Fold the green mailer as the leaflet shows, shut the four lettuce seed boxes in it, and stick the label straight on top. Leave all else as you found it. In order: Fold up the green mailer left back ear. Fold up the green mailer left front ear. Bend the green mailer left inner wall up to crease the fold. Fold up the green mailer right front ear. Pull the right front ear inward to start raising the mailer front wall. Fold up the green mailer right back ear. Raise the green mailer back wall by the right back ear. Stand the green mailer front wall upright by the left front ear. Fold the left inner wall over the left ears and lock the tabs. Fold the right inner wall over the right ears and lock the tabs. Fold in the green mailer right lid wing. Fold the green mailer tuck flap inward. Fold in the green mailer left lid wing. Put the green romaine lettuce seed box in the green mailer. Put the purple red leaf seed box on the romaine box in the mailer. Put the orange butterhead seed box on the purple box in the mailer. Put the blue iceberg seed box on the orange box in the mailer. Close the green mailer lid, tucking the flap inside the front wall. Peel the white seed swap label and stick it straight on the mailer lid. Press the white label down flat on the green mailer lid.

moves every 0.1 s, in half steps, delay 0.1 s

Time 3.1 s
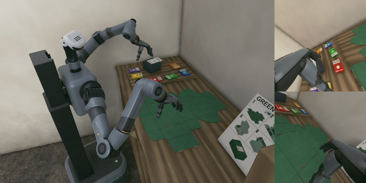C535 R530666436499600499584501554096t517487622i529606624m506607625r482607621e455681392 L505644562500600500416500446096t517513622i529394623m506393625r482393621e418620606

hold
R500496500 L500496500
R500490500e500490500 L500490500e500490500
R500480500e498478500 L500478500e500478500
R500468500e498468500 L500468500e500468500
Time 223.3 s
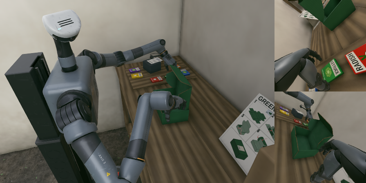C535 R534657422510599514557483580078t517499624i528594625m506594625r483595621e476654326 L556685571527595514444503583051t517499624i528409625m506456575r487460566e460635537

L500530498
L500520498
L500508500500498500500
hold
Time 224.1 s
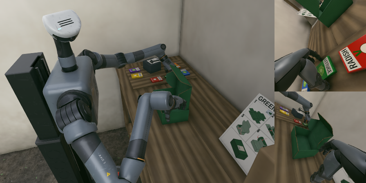C535 R534657422510599514557483580078t517499624i528594625m506594625r483595621e476654326 L556692571527595514444504583049t517498624i528410625m506456575r487460566e461637535

Lt500496500i500505500
Lt500496500i500505500
Li500505500
Lt500497500i500505500
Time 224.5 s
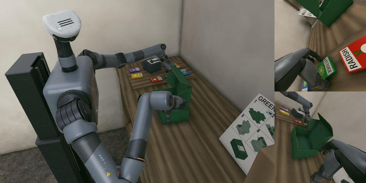C535 R534657422510599514557483580078t517499624i528594625m506594625r483595621e476654326 L556692571527595514444504583041t517493624i527416625m506456575r487460566e461637535

Li500505500
Lt500498500i500505500
Lt500502500i500501500
L500500502t500497500i500504500m500500499r500500499
Lt500494500i500506499m500500497r500500497
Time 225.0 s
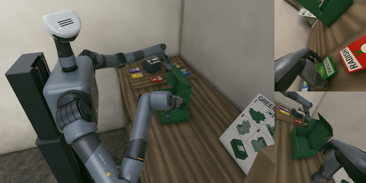C535 R534657422510599514557483580078t517499624i528594625m506594625r483595621e476654326 L556692571527595514444504583038t517492624i527420625m506456574r487460566e461636535

hold
L500500500t500494500i499507499m500500497r500500497
Lm500500497r500500497
Lt501493500m500500497r500500497
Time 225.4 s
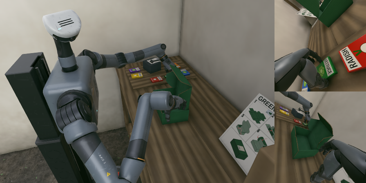C535 R534657422510599514557483580078t517499624i528594625m506594625r483595621e476654326 L556692571527595514444504583036t516491624i526422625m506456570r487460562e462636535

L500494500m500500497r500500497
L500482500
L500452500m500500497r500499498
L500408500e482476524
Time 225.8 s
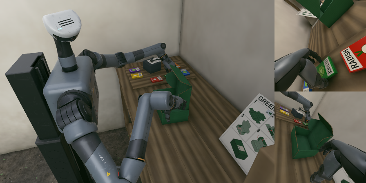C535 R534657422510599514557483580078t517499624i528594625m506594625r483595621e476654326 L556688571527595514444504583036t516491624i526422625m506456567r487459559e460636536

L491384491500502500500
L477384470500504500500
L459414446500508500500
L438456419498514500500
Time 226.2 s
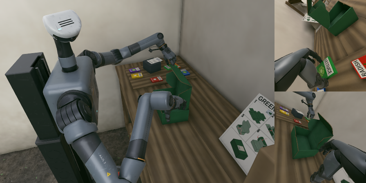C535 R534657422510599514557483580078t517499624i528594625m506594625r483595621e476655326 L552665565528595514446503584036t516491624i526422625m506456566r487459558e450633543

L425488405498516502500
L420500399498516502500
L420502397498516500500
R500500500 L420504397498518500500
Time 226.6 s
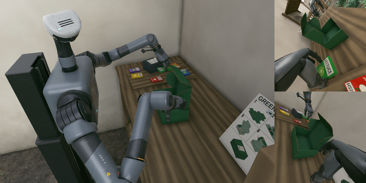C535 R534657422510599514557483580078t517499624i528594625m506594625r483595621e476655326 L535663544529595511456503590036t516491624i526422625m506456566r487459558e430638546

L422502395498518502500
L422502397498516502500
L428504396498516500500e439510492
L438504389498514500500e453508492
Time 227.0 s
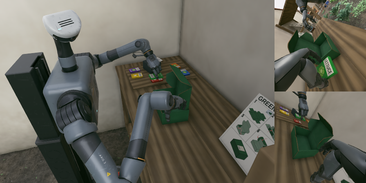C535 R534657422510599514557483580078t517499624i528594625m506594625r483595621e476654326 L519663522530595508467502594036t516491624i526422625m506456566r487459558e415641545

L461502383498510500500
L493504378
L527506379
L552508387498502500500
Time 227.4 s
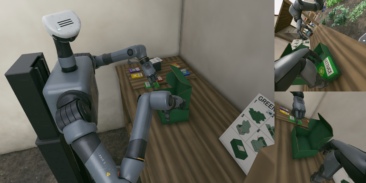C535 R534657422510599514557483580078t517499624i528594625m506594625r483595621e476655326 L516664496530595507471502596036t516491624i526422625m506456566r487459558e418642545

L575510401
L593512417e618524471
L579512444
L542506474
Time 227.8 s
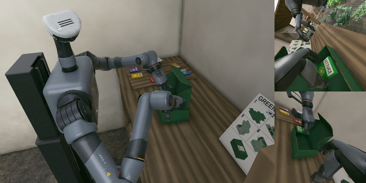C535 R534657422510599514557483580078t517499624i528594625m506594625r483595621e476654326 L531666479529595506472503596036t516491624i526422625m506456566r487459558e436644542

hold
hold
hold
hold
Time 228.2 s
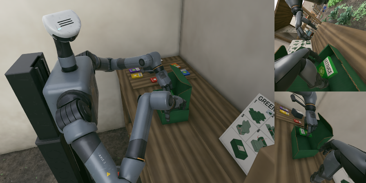C535 R534657422510599514557483580078t517499624i528594625m506594625r483595621e476654326 L534666477530595505472503596036t516491624i526422625m506456566r487459558e441646540

hold
L502500500t502494500m500499499r500499499
L502500500
hold
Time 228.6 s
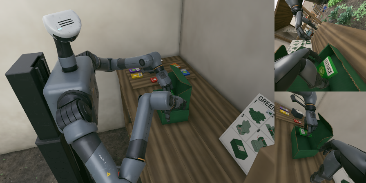C535 R534657422510599514557483580078t517499624i528594625m506594625r483595621e476654326 L535666477530595505472503596036t517491624i526422625m506455565r487458558e441646540

hold
L510530497500498500500
L520560494500496500500
L518574496
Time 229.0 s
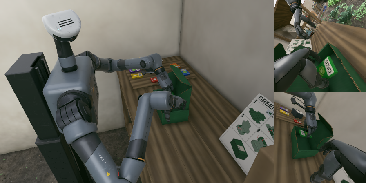C535 R534657422510599514557483580078t517499624i528594625m506594625r483595621e476654326 L537673477530595506471503596037t517491624i526422625m506455565r487458557e442648538

L512574497
L504570500
L498560500
L498544500
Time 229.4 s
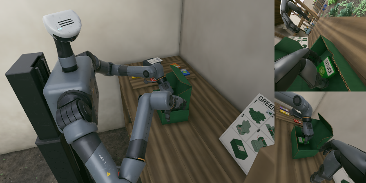C535 R534657422510599514557483580078t517499624i528594625m506594625r483595621e476654326 L538686476530595506471503595037t517491624i526422625m506455565r487458557e441652536

L500532502
L500522500
L498518500
L500510500
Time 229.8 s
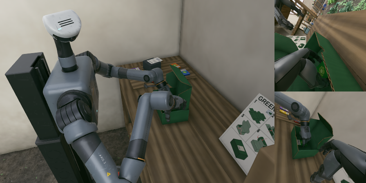C535 R534657422510599514557483580078t517499624i528594625m506594625r483595621e476654326 L538694476530595506470503595037t517491624i526422625m506455565r487458557e439654535

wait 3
Lt500497500i500503500
Lt500499500i500501500
Lt500501500i500499500
Lt500502500i500498500
Lt500502500i500498500
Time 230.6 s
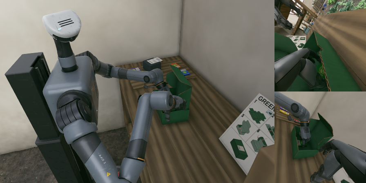C535 R534657422510599514557483580078t517499624i528594625m506594625r483595621e476654326 L538694476530595506470503595039t517493624i527420625m506455565r487458557e439654534

Lt500503500i500497500
Lt500508500i501487500m500501504r500501503
Lt500507500i501485500m500500506r500501505
Lt500503500i501487500m500500506r500501505
Li500497500m500500505r500501505
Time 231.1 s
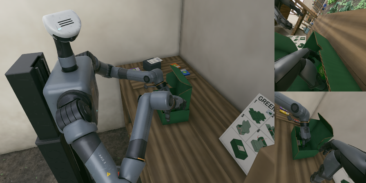C535 R534657422510599514557483580078t517499624i528594625m506594625r483595621e476654326 L538694476530595506470503595053t517500624i528407625m506456569r487459561e439654534

L500498500i500503500m500501504r500501504
hold
L500490500m500500502r500500502
L500476500
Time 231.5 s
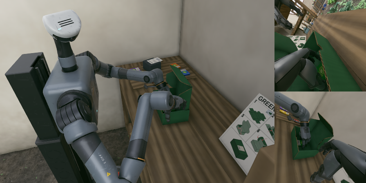C535 R534657422510599514557483580078t517499624i528594625m506594625r483595621e476654326 L538694476530595506470503595051t517500624i528407625m506456574r487460566e439654534

L500446498
L500408498
L484388501
L456394506
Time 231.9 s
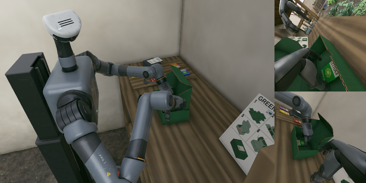C535 R534657422510599514557483580078t517499624i528594625m506594625r483595621e476654326 L538679476530595506470503595051t517499624i528408625m506456575r487460567e441649538

L428422523e449472531
L406456549e408476531
L409480577e388474526
L431490599e395478514
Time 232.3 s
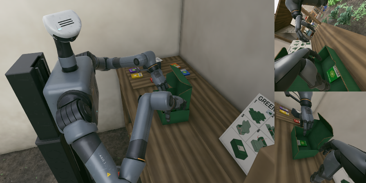C535 R534657422510599514557483580078t517499624i528594625m506594625r483595621e476655326 L522664484531595506470504595051t517499624i528408625m506456575r487460567e424643544

L452496613e414488502
L465500620
L469500625
L466498628500498502500
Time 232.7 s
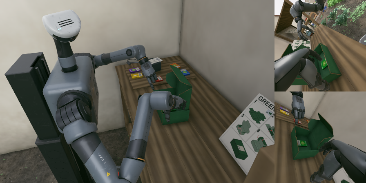C535 R534657422510599514557483580078t517499624i528594625m506594625r483595621e476655326 L512663508531595506470504595051t517499624i528408625m506456575r487460567e408641544

L462500632500496502500
L462502632502494502500
L462502634502494502500
L460500634500494502500
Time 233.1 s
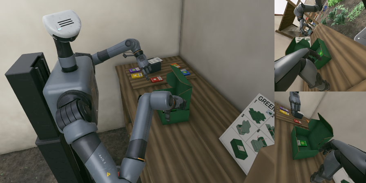C535 R534657422510599514557483580078t517499624i528594625m506594625r483595621e476655326 L504663536530595507468504595051t517499624i528408625m506456575r487460567e401641542

L460500632500494502500
L462500632
L462500632502496500500e511474515
L462500632502494500500
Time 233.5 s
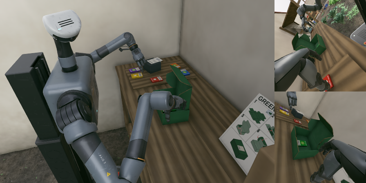C535 R534657422510599514557483580078t517499624i528594625m506594625r483595621e476655326 L495662564530595507465504594051t517499624i528408625m506456575r487460567e402638544

L460500632502494502500
L460500632500494502500
L463512626500494502500
L466534614
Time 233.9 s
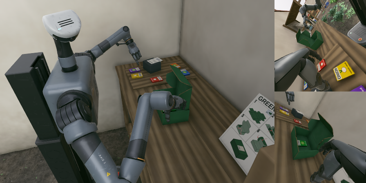C535 R534657422510599514557483580078t517499624i528594625m506594625r483595621e476654326 L487662591530595508461505592051t517499624i528408625m506456575r487460567e411631548

L473554581502496500500
L486568539
L493560511
L498532502
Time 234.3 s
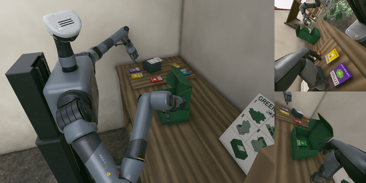C535 R534657422510599514557483580078t517499624i528594625m506594625r483595621e476654326 L483674605530595508460505591051t517499624i528408625m506456575r487460567e419630549

L498510500502500502500
hold
hold
L500500500
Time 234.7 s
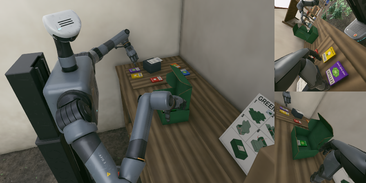C535 R534657422510599514557483580078t517499624i528594625m506594625r483595621e476654326 L483676605529595509460503591051t517499624i528408625m506456575r487460567e419631549

hold
L500498500
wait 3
L500536504500494500500
L501570508500490500500
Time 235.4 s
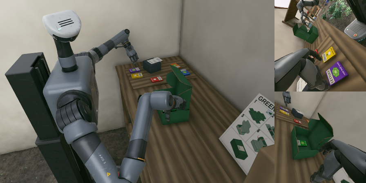C535 R534657422510599514557483580078t517499624i528594625m506594625r483595621e476654326 L483676605529595509459503591051t517499624i528408625m506456575r487460567e419632549

L499572508
L500552504
L500536500502498500500
L500524498
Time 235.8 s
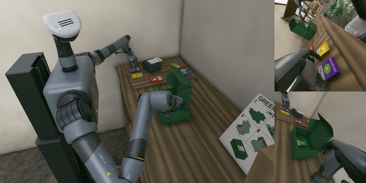C535 R534657423510599514557483580078t517499624i528594625m506594625r483595621e476654326 L483690606529595510456504590051t517499624i528408625m506456575r487460567e422635547

L498512500
hold
hold
Li500501500
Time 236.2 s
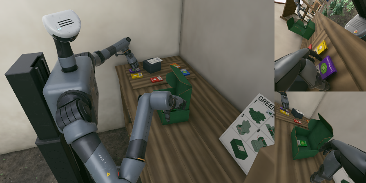C535 R534657422510599514557483580078t517499624i528594625m506594625r483595621e476654326 L483693606529595511455503589051t517499624i528407625m506456575r487460567e423636547

hold
L500504500
L500506500i500502501
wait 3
L500502502t500498500
L500498502t500496500i500503500
hold
L500498500t500496500
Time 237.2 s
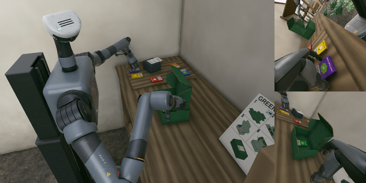C535 R534657422510599514557483580078t517499624i528594625m506594625r483595621e476655326 L483692606528595511455503589047t517496624i527410625m506456575r487460567e423636547

Lt500496500i500503500
hold
Lt500497500i500503500
Lt500497500i500503500
Li500503500
Lt500508500i501494500
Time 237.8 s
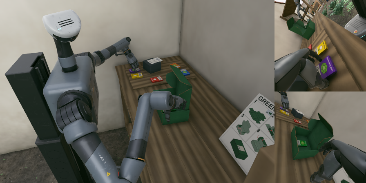C535 R534657422510599514557483580078t517499624i528594625m506594625r483595621e476654326 L483692606528595511455503589040t517491624i527415625m506456575r487460567e422636547

hold
hold
hold
hold
hold
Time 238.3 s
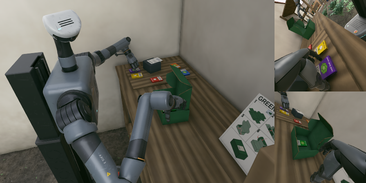C535 R534657422510599514557483580078t517499624i528594625m506594625r483595621e476654326 L483692606528595511455503589051t517499624i528408625m506456575r487460567e422636547

L500496500t500496500i500503500
L500494500
Li500503500
Lt500497500i500503500
Lt500497500i500503500
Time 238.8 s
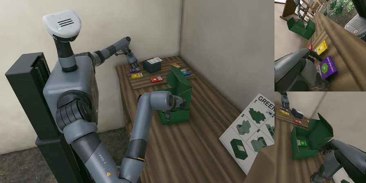C535 R534657422510599514557483580078t517499624i528594625m506594625r483595621e476654326 L483692606528595511455503589043t517494624i527413625m506456575r487460567e422636547

Lt500497500i500503500
Lt500497500i500503500
Li500503500
Lt500498500i500503500
Lt500498500i500504500
L500494500
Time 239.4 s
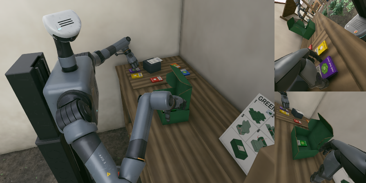C535 R534657422510599514557483580078t517499624i528594625m506594625r483595621e476654326 L483692606528595511455503589038t517491624i527418625m506456575r487460567e422636547

L500484500t499498500i499504500
L500458498t499497500i499505500e483482508
L500410498i500505500
L503380486t500497500i499506500
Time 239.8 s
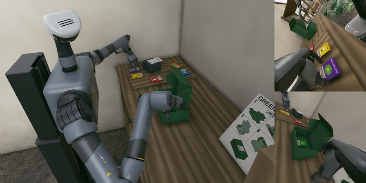C535 R534657423510599514557483580078t517499624i528594625m506594625r483595621e476654326 L483682606528595511455503589032t517488624i526423625m506456575r487460567e419632549

L512382457498502500500t500497500i499506500
L523412424498504500500t500496500i499507500
L534456392500506500500t500496500i499507500
L538490372498508500500t500495500i499507500e448534479
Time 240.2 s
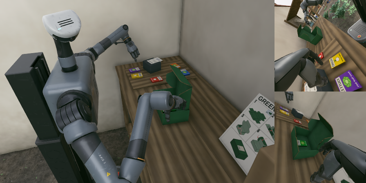C535 R534657422510599514557483580078t517499624i528594625m506594625r483595621e476654326 L487662592528595511457502590024t517484624i525432625m506456575r487460567e408632547

L538502364498508498500t500495500i499507500e458534480
L538504364498506498500t500495500i499507500e468530481
L538504364498506498500t500494500i499507500
L540504364498508500500t500494500i499508499
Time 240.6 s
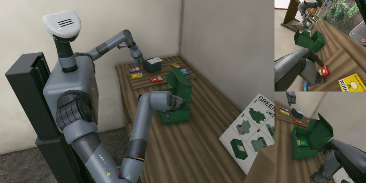C535 R534657422510599514557483580078t517499624i528594625m506594625r483595621e476654326 L496662563529595510461502592014t517478624i525440626m506456575r487460567e401638543

L540504364498508500500t500494500i499508499
L540502364498506498500t500494500i499507500
L540504364498506498500t500494500e512506501
L540504364498506498500t500494500e521500506
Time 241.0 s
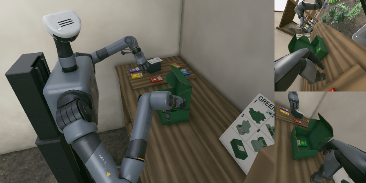C535 R534657422510599514557483580078t517499624i528594625m506594625r483595621e476655326 L504663534529595508466502594002t517471624i524449625m506456575r487460567e401640543

L540502364498506498500t500494500
L538502364498506498500t500493500
L536502364t500493499
L540504368t500493499
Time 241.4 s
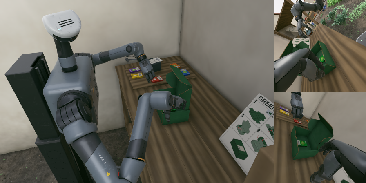C535 R534657422510599514557483580078t517499624i528594625m506594625r483595621e476655326 L512663505529596507469502595000t517463624i524449625m506456575r487460567e411639545

L554506372t500497500
L574510385t501496499i500505499m500500499r500500499e614518491
L597514401t501494498i499508498m500500497r500500497e630530472
L596514427t501495498i500506498
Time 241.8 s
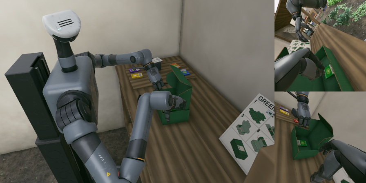C535 R534657422510599514557483580078t517499624i528594625m506594625r483595621e476654326 L527665480529596507470502595000t517461624i524450625m506456574r487460566e434642544

L557506461i500504499m500500497r500500497
Lt501496499i500502499m500500497r500500497
Lt501495499r500499498
L498500502
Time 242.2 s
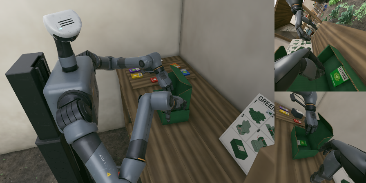C535 R534657422510599514557483580078t517499624i528594625m506594625r483595621e476654326 L534666475529595506470503595000t516461623i524450625m506456570r487459562e442643541

L487500509t501498499i500501499
L455494530t500512502i501487503m500500502r500500502
L426488551t500530502i503470503m500500504r500501504
L418486564t500537500i504462500m500500505r500501505
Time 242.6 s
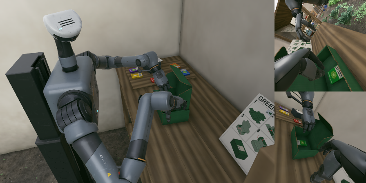C535 R534657422510599514557483580078t517499624i528594625m506594625r483595621e476654326 L526665481530595506470503595010t516473625i525436627m506456572r487459564e431641545

L429490575e401478515
L452494587e418490504
L471498595
L477498601
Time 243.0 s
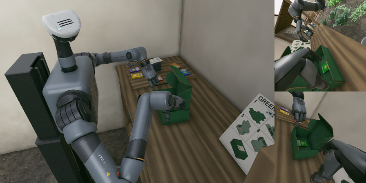C535 R534657422510599514557483580078t517499624i528594625m506594625r483595621e476655326 L514663499530595506470504595050t516499624i528409625m506456575r487460567e412638546

L474498607
L469498619500498502500
L466500630500496502500
L464500632500494500500
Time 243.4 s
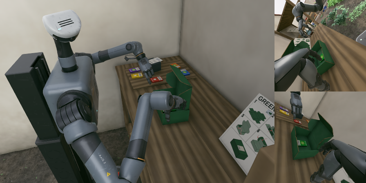C535 R534657422510599514557483580078t517499624i528594625m506594625r483595621e476655326 L507663524530595506468504595051t516500624i528409625m506456575r487460567e403639544

L464500632502494500500
L464500632502494502500
L464500634500494502500e499486506
L464500634500494502500e505482510
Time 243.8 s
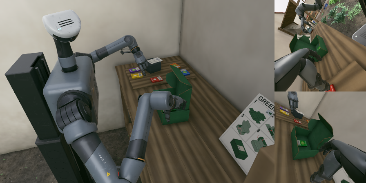C535 R534657422510599514557483580078t517499624i528594625m506594625r483595621e476655326 L500663549530595507465504594051t516500624i528409625m506456575r487460567e400639543

L464500632e515480513
L464500632502494500500e524478516
L464498632502494500500e530474517
L462500632500494502500e542466520
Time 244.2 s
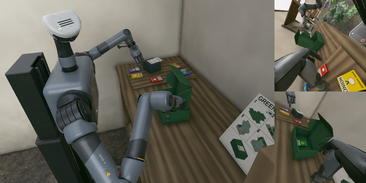C535 R534657422510599514557483580078t517499624i528594625m506594625r483595621e476655326 L492663577530595508462504592051t516500624i528409625m506456575r487460567e402635545

L463508626500494502500
L468528613502494500500
L476548589
L486564547
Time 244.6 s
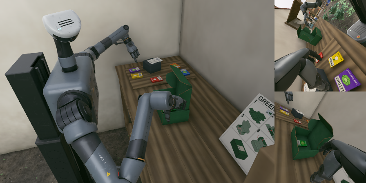C535 R534657422510599514557483580078t517499624i528594625m506594625r483595621e476655326 L484669604530595509459504591051t516500624i528409625m506456575r487460567e417628550

L495562514502498502500
L498538500
hold
L500500500
